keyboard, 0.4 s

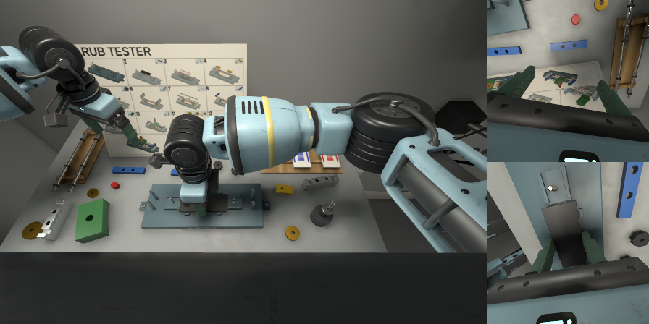R -100 477 205, -2 100 -10, -1 9 100, 49. L -327 394 350, 0 100 0, -93 0 36, 110. Base. Head 0 56. Camera 514, 0 83 56, 100 0 0

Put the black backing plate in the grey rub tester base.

R> a2 f2 w2 i4 l1 x6
